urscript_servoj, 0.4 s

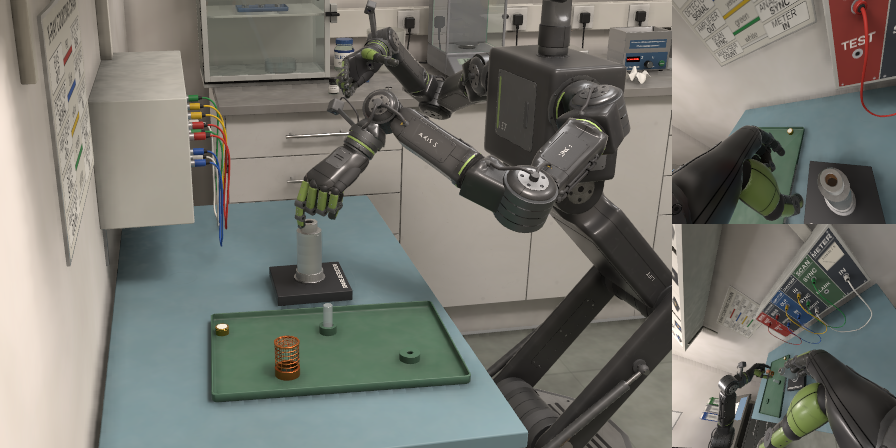R joints -4 65 33 133 114 -53 81, 354 -203 1145, -1 100 -6, 96 -1 -27, 96, tips 15 -12 123, 21 106 124, 4 106 125, -13 107 122, -28 104 102. L joints 70 38 -56 100 40 -94 77, 587 192 969, 13 -16 -98, -89 -45 -4, 39, tips 15 -10 124, 15 -84 125, 6 -44 74, -10 -40 66, -21 -39 59. Torso joints 362. Base. Camera 987 1615 1519, -27 -89 -36, -96 29 0
servoj([-0.0719, 1.1311, 0.5833, 2.3253, 1.9851, -0.9301, 1.4144]) # right
rq_move(0) # right
set_thumb([0.015, -0.012, 0.123]) # right
set_index([0.021, 0.106, 0.124]) # right
set_middle([0.004, 0.106, 0.125]) # right
set_ring([-0.013, 0.107, 0.122]) # right
set_little([-0.028, 0.104, 0.102]) # right
servoj([1.2233, 0.6607, -0.9808, 1.7482, 0.6929, -1.6388, 1.3368]) # left
rq_move(151) # left
set_thumb([0.015, -0.010, 0.124]) # left
set_index([0.015, -0.084, 0.125]) # left
set_middle([0.006, -0.044, 0.074]) # left
set_ring([-0.010, -0.040, 0.066]) # left
set_little([-0.021, -0.039, 0.059]) # left
set_torso([0.362])
set_base([0.000, 0.000, 0.0000])

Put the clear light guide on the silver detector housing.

servoj([-0.0709, 1.1317, 0.5816, 2.3229, 1.9860, -0.9300, 1.4126]) # right
servoj([0.9124, 0.9796, -0.8046, 1.8880, 0.6895, -1.2094, 1.5583]) # left
rq_move(197) # left
set_thumb([0.015, -0.025, 0.123]) # left
set_index([0.016, -0.067, 0.124]) # left
set_middle([0.006, -0.044, 0.073]) # left
set_ring([-0.010, -0.040, 0.065]) # left
set_little([-0.021, -0.039, 0.058]) # left
set_base([0.000, 0.000, -0.0001])
